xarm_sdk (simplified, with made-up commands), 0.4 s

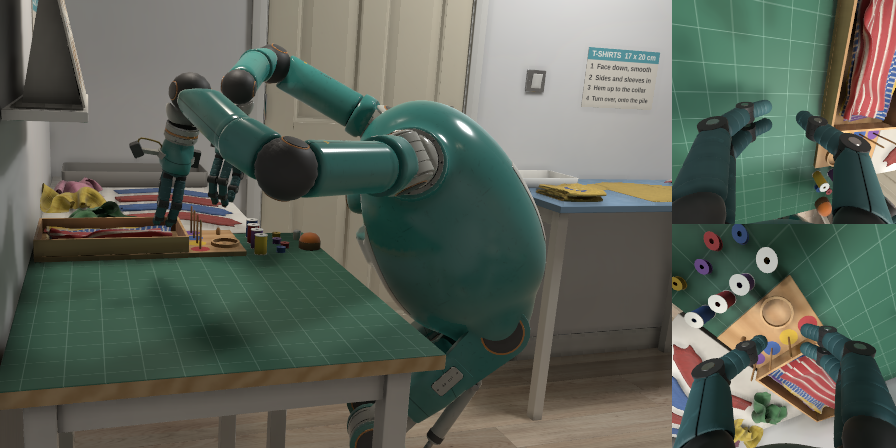R 441 40 120, 9 1 -100, 27 96 3, 36, tips 0 -27 145, 12 26 147, -12 26 147. L 524 250 123, 24 -15 -96, 32 -92 22, 26, tips 0 22 145, 12 -21 146, -12 -21 146. Base. Camera 207 1540 412, 0 -98 -22, -100 -1 6
right.set_servo_cartesian([441.2, 40.5, 120.4, 178.3, 4.8, 164.4])
right.set_gripper_position(244)
right.move_thumb(0.0, -27.3, 145.3)
right.move_index(11.5, 26.1, 146.9)
right.move_middle(-11.5, 26.0, 146.6)
left.set_servo_cartesian([524.4, 249.7, 122.8, 167.0, -9.9, 21.5])
left.set_gripper_position(177)
left.move_thumb(0.0, 22.3, 145.4)
left.move_index(11.5, -21.3, 146.5)
left.move_middle(-11.5, -20.9, 146.4)
base.move(0.0, 0.0, 0.0)

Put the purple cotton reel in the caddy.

right.set_servo_cartesian([411.5, 21.2, 113.8, 179.0, 2.5, 153.0])
right.move_thumb(0.0, -27.4, 145.3)
right.move_index(11.5, 26.2, 146.8)
right.move_middle(-11.5, 26.1, 146.5)
left.set_servo_cartesian([482.8, 248.5, 114.5, 162.5, -5.4, 20.8])
left.set_gripper_position(179)
left.move_thumb(0.0, 22.4, 145.4)
left.move_index(11.5, -21.4, 146.4)
left.move_middle(-11.5, -20.2, 146.3)
base.move(-0.1, 0.1, 0.0)
